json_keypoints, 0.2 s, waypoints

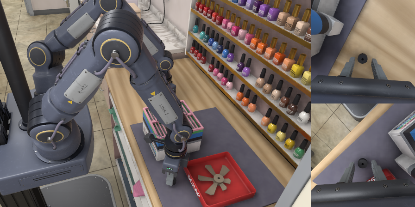R 393 -330 44, 0 1 -100, 60 80 1, 43. L 506 57 35, -1 0 -100, -44 90 0, 43. Base. Camera 141 -803 755, 29 74 -61, 94 -34 3
{"right": {"points": [393.2, -331.8, 163.5, 374.0, -355.5, 43.3, 411.6, -305.2, 43.8]}, "left": {"points": [507.0, 57.6, 154.6, 492.6, 85.6, 34.6, 520.0, 29.1, 34.6]}, "base": [0.0, 0.0, 0.000]}

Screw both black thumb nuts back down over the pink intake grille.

{"right": {"points": [394.2, -332.8, 155.2, 375.0, -356.4, 35.0, 412.6, -306.2, 35.5]}, "left": {"points": [507.1, 57.7, 146.0, 492.6, 85.8, 26.0, 520.1, 29.3, 26.0]}}
